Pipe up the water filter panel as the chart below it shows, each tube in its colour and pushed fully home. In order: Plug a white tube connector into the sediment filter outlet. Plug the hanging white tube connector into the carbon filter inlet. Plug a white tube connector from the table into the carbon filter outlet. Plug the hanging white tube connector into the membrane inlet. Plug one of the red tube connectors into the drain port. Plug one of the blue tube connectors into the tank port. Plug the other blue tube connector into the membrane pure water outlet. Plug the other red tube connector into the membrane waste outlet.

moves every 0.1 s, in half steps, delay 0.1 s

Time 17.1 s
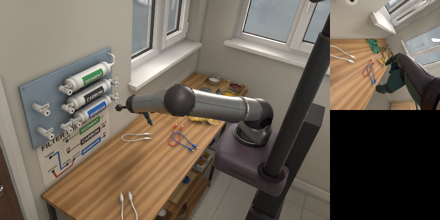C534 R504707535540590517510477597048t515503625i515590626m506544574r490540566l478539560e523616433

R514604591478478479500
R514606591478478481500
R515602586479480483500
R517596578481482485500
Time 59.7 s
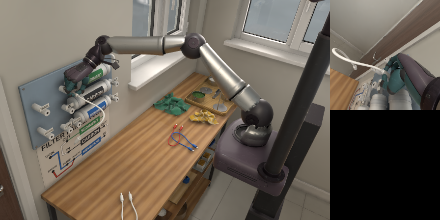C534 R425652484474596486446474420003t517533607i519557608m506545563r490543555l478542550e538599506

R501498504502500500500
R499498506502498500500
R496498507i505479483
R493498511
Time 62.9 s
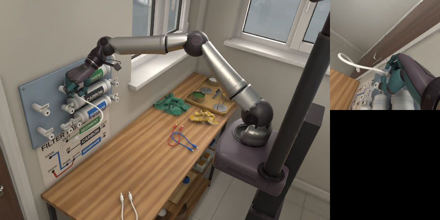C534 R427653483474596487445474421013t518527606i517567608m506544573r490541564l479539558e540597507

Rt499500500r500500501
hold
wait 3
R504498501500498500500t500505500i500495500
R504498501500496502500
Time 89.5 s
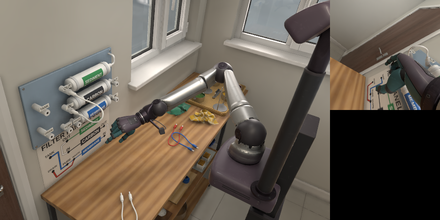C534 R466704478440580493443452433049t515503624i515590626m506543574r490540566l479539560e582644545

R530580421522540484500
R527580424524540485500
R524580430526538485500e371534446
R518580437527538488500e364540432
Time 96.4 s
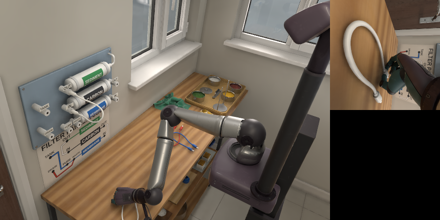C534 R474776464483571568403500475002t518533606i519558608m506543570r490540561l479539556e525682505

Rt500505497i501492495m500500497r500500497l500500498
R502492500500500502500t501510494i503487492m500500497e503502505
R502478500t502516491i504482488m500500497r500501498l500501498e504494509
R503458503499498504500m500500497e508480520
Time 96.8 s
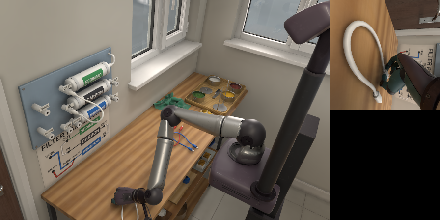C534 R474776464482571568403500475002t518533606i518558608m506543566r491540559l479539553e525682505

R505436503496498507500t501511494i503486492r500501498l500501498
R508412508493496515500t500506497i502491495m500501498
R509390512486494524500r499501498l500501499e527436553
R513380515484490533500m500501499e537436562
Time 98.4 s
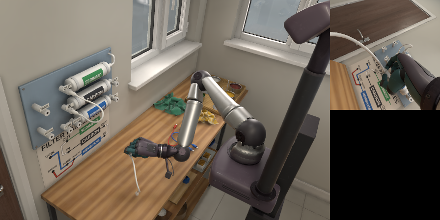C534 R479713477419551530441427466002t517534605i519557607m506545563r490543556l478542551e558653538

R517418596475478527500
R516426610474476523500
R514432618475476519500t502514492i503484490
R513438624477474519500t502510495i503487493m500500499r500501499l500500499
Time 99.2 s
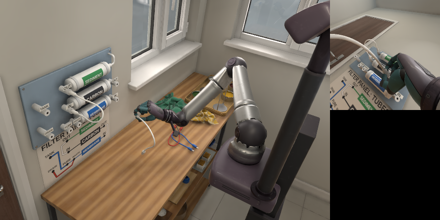C534 R483689514405529492473406477002t518534606i519557607m506545562r490544555l478542550e596636545

R507454623479464522500t500506496i501490494r500499500
R504456620477464521500i501491495l500500501
R497454620477464521500i502490494
R488458616477466519500t501509495i502488493
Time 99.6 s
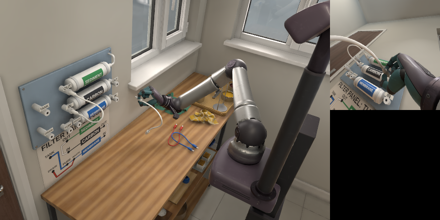C534 R484681534406514469490402486002t518534606i519557607m506545563r490543555l478542550e597639546

R476462607480470518500t501511494i502487492l501500500e446572512
R468470585483476513500t502513493i500485491e442572510
R464478560488484509500t503515491i497485490
R468486534t504516490i501483488
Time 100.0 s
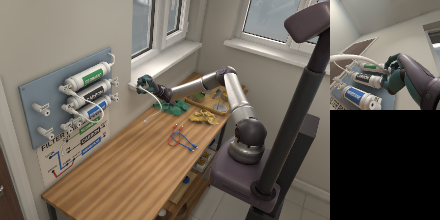C534 R480674551412501452501400496001t516534605i520557607m506545563r490543555l478542551e589650548

R478492516
R488494506498500502500t504516491
R495496503t503512494i502486492r499501500
Rt502507496i501489494m500500499r499501499l500500499
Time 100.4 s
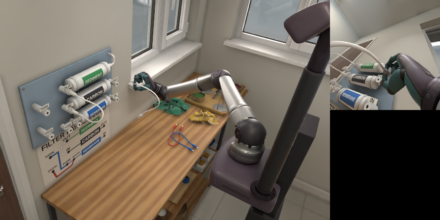C534 R476673555413498450503400498001t517535605i520557607m506545563r490543555l478542551e584655548

Rt502504498i501492496
hold
Rr500500501l500500501
hold
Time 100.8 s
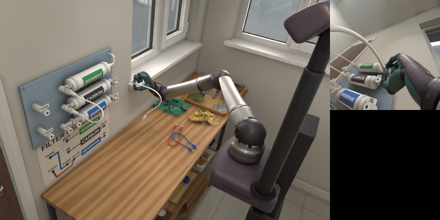C534 R476673555413498450503400499002t518534606i519557607m506545562r490544555l478542550e583655548

hold
hold
hold
R499500496
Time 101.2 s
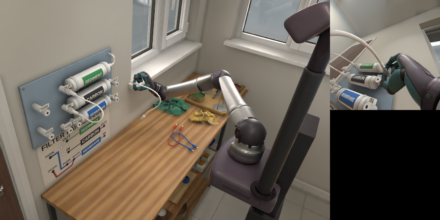C534 R476673555413498450503400499002t518534606i519557607m506545562r490544556l477542551e583655548

hold
hold
R501498496
hold
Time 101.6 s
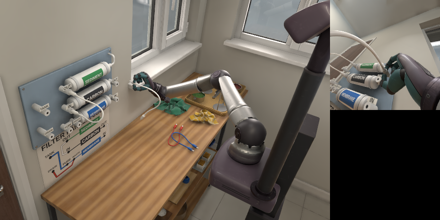C534 R476673555413498450503400499002t518534606i519557607m506545562r490544556l477542551e583655548

hold
hold
hold
hold
hold
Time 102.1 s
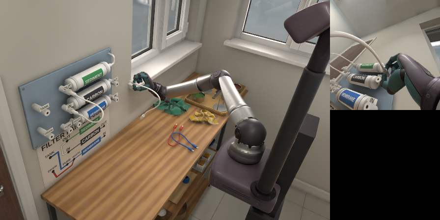C534 R476673555413498450503400499002t518534606i519557607m506545562r490544556l477542551e583655548

hold
hold
hold
hold
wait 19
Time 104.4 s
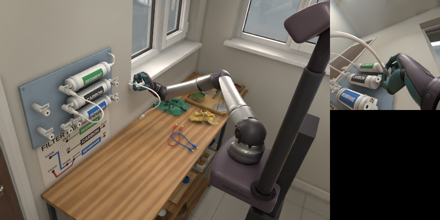C534 R476673555413498450503400499002t518534606i519557607m506545562r490544556l477542551e583655548

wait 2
R493498486
R483498474500502498500
R474498461t501506496i501492496m500500501l501500500
R469498456499504496500
R467498454
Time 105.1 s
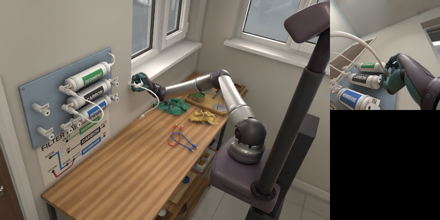C534 R473673552413499451502400499002t518534606i519557607m506545562r490544556l478542551e582654547

R467498456499504496500
R468498460498504498500
R470498471498504498500
R477498484
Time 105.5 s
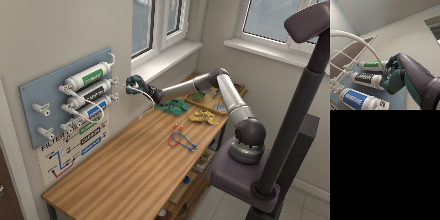C534 R467673545412500453500400499002t519534606i519557607m506545563r490544556l478542551e580652546

R485498495
R492498500
R496498501
hold
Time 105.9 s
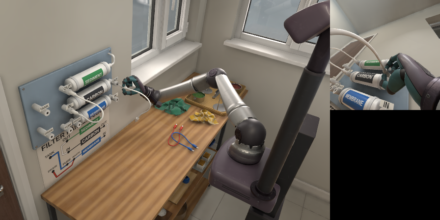C534 R464673543411500454500400500002t519534606i519557607m506545563r490544556l478542551e577653546

hold
hold
hold
hold
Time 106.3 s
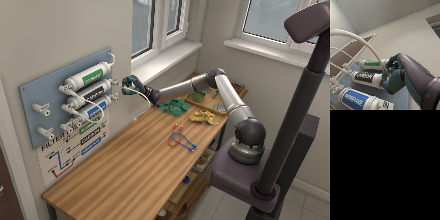C534 R463673543411500454500400500002t519534606i519557607m506545563r490544556l478542551e577653546

hold
hold
hold
hold
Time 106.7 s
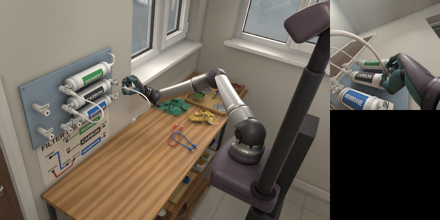C534 R463673543411500454500400500002t519534606i519557607m506545563r490544556l478542551e577653546

hold
hold
hold
hold
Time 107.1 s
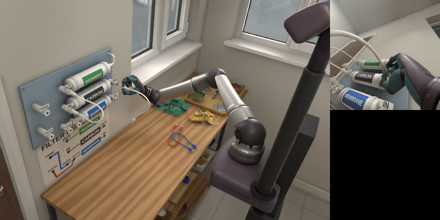C534 R463673543411500454500400500002t519534606i519557607m506545563r490544556l478542551e577653546

hold
hold
hold
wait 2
Rt500506497
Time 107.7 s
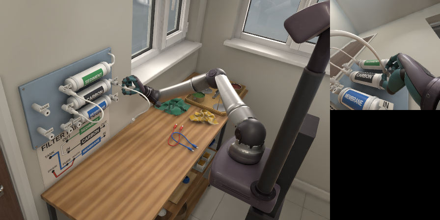C534 R463673543411500454500400500002t519534606i519557607m506545563r490544556l478542551e577653546

hold
hold
hold
hold
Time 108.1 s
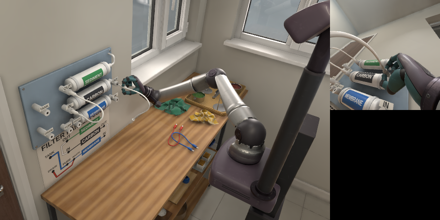C534 R463673543411500454500400500002t518534606i519557607m506545563r490544556l478542551e577653546

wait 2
R500498500
R498498502
R497498503
R498500502
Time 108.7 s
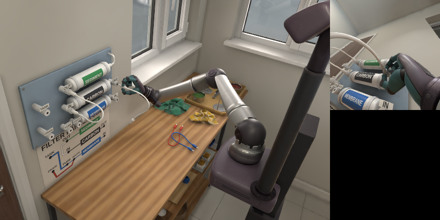C534 R463673544411500454500400500002t518534606i519557607m506545563r490544556l478542551e577653546

R498498502e498510502
R496498501
hold
R498500502
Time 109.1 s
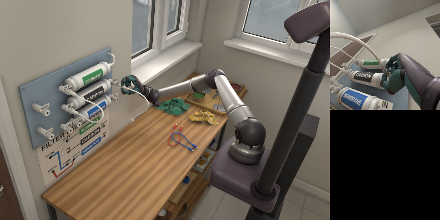C534 R462673544411500454500400500002t518534606i519557607m506545563r490544556l478542551e576654546

R498498500
R498498500
R498498500
hold
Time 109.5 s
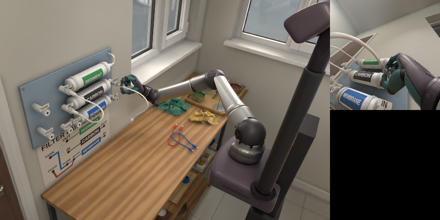C534 R462673545411500454500400500002t518534606i519557607m506545563r490544556l478542551e576654546

hold
hold
hold
R500500498500502500500
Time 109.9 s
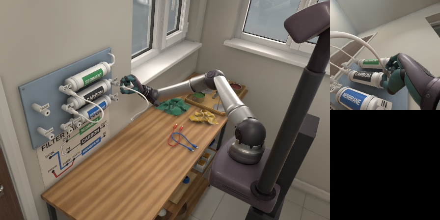C534 R461673545411500454500400500002t518534606i519557607m506545563r490544556l478542551e576655546

R498500500500504500500
hold
R496498501
R493498503
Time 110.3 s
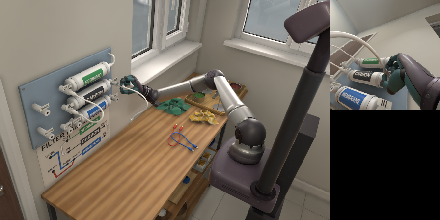C534 R461673545411500455500400500002t518534606i519557607m506545563r490544556l478542551e576655546

R491500504
R488500506t500508495i501490494
R488502506t501510494i502488493
R490500506t501512493i503486492
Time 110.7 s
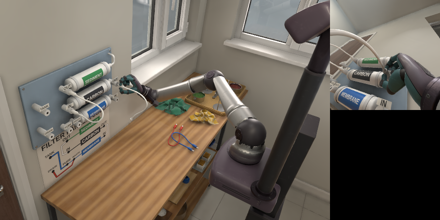C534 R460673546411500455500400500002t518534606i519557607m506545563r490544556l478542551e574655545

R494500507t501514492i503485491
R492498506500502500500t501515492i503483490
R492498506t502516491i504483489
R491498504t501516491
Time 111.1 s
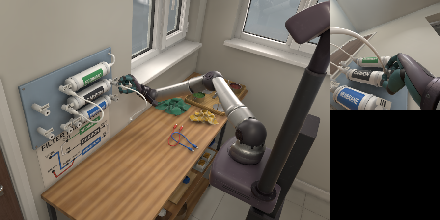C534 R459673546411500455500400500001t518535605i519557606m506545563r490544556l478542551e573656545

R491500504
R493502505500500500500
R492502506
hold
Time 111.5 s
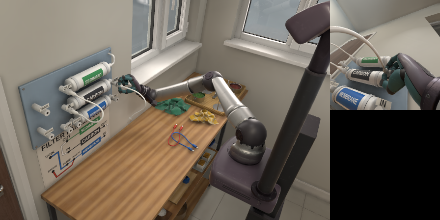C534 R458673546410500456500400500001t519535604i519557606m506545563r490544556l478542551e573656545

hold
hold
R502500500t500512495i502487493
R507500495t500504498i501495498
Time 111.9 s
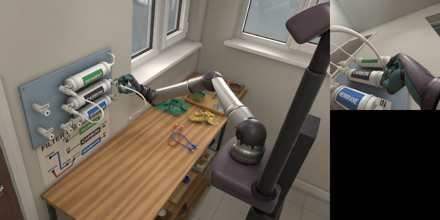C534 R458673546410500455500400500001t519535604i519557606m506545563r490544556l478542551e572657545

R508498494t500499500i499500500
Rt500497501i498502500
R510496494t500494501i499503499
R514498493t499492500i499507500m500499505r500498503l501498502
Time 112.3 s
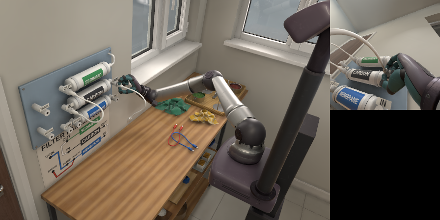C534 R459673546410500456500400500004t519533605i518559607m506545563r490544556l478542551e574655545

R520498492t499494500i499508500m500498507r500499503l500499503
R527498490t499498500i499505501m500498507r500499505l500499504
R527496490m500500506r500499503l500499503
R523498491i500500501m500500505r500497504l501498504
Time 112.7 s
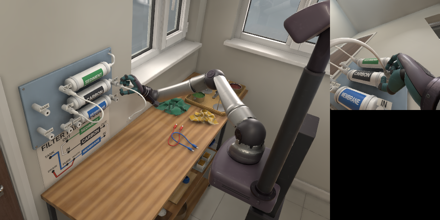C534 R461673545410500456500400500014t518526606i517567607m506543569r490542559l478541554e576654546

R514498493r500498504
R507498495r500499505l501499504
R505498497r500500502l501500502
Rr500501502
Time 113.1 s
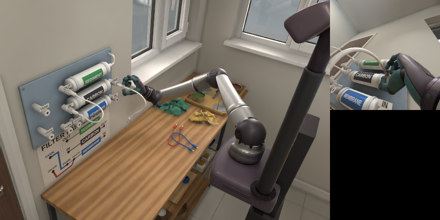C534 R464673544410500456500400500013t518527606i517567608m506543574r490540564l479539558e578653546

hold
hold
R500498498502500500500t500505501i501495500
R498496500
Ri500495500
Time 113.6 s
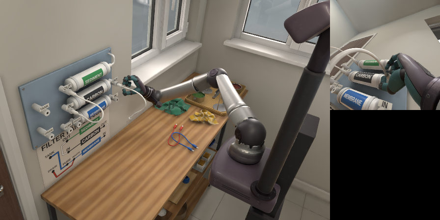C534 R464673544410500456500400500010t518529606i518564608m506543574r490541566l479539559e578652546

Rt500502500i500495500
Ri500495500
Rt500502500i501495500
Rt500503500i501495500
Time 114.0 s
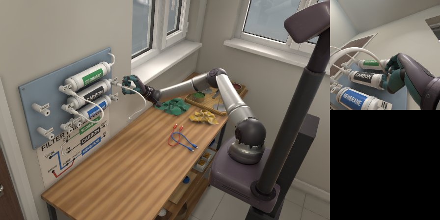C534 R464672544410500456500400499003t518532607i518559608m506543574r490541566l479539559e578652546

Rt500504500i501495500
Rt500498500i500495500
Rt500502498i500497498
Rt501510494i502491494m500500498r500500497l500501498
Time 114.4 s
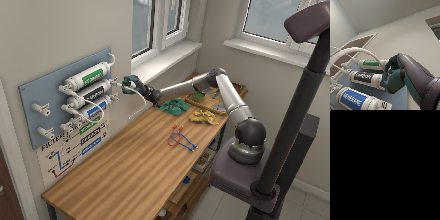C534 R464672544410500456500400499000t518533607i519554609m506543574r490541566l479539559e578652546

Rt502517491i503487490m500500497l500500497
Rt502518490i503485490m500500497r500500497
Rt501513494i500490494m500500497r500500497l501500497
Rt501508497i501493497m500500497r500500497
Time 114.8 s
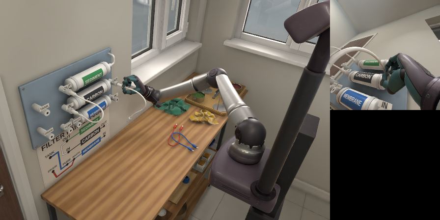C534 R464672544410500455500400499000t518536605i519552607m506543571r490540563l479539557e578652546

Rt501509496i501492496m500500497l501501498
R500500500t501510495i501491495m500500497r500500497l500501498
R496498499m500500497l500500498
R493498503t502512494i503489494m500500497r500501497l500500498
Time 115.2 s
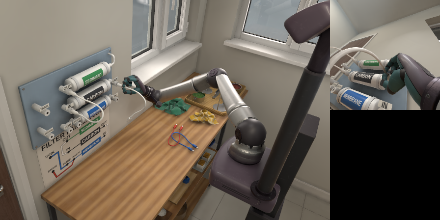C534 R464672544410500456500400499000t517536606i519553607m506543567r490540560l479540554e578652546

R489500504t502515492i503487492m500500497l500501498
R487500505t502517491i503485491m500501498r500501498
R486502507t503518489i504484489m500501498r500501498e490514500
R486502509t503520488i504482488m500501499l500501499e492514500
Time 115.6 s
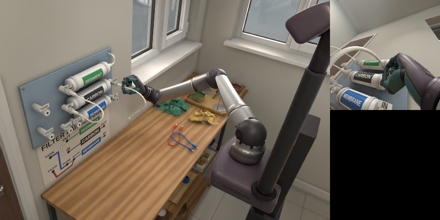C534 R463672544411500455500400499000t518536606i519553607m506544564r490541557l478541552e577653546

R487500511t503521487i504482487m500501499r499501499
R488498509t503521488r499501499
R490496508
R488498506
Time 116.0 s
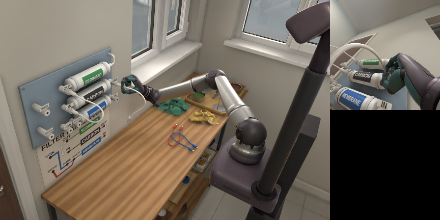C534 R462672544411500455500400499000t518536605i519553606m506545563r490542556l478542551e576654546

R487500505
R486500507
hold
R488500509
hold
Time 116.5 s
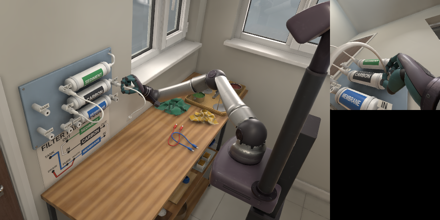C534 R462672544410500455500400499000t518536604i519552606m506545563r490543556l478542551e576655546

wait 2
R495500503t502518491i503485491m500500501r500500501l500500501
R505498497t500507497i500497497m500499505r500499504l500500503
R508498494t499495500i498512502m500499506r500498508l501498506
R508498494500498500500t499489503i498517502m500499509r500499505l501497507
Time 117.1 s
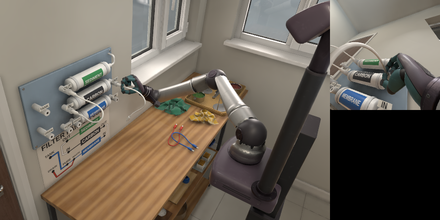C534 R462672544410500456500400499000t518536605i519553606m506545564r490542557l478542552e577654546

R508496494t500488503i498518502l501498505
R510496494t500491503i499509501m500500505r500500502
R515498505500498498500t500497500i500502500l500500502
R523500517499498496500r500500502
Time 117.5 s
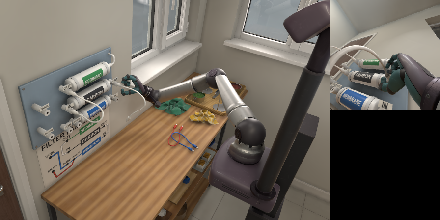C534 R463672544411500455500400500017t517525607i517571608m506544573r490541563l479539558e578653546

R534504532501498488500r500500502
R538510539501498480500i500499500
R536516539501498469500
R529520533501496461500
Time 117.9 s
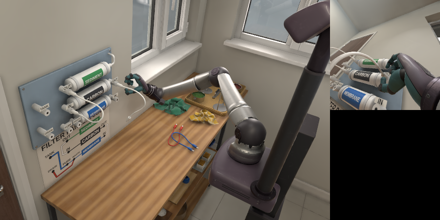C534 R468673548411505454494400499018t517524607i517570608m506544574r490541565l478539560e581650546

R522524528501496457500e518454492
R519528525501496457500
R519534525500496457500
R519544527500494457500
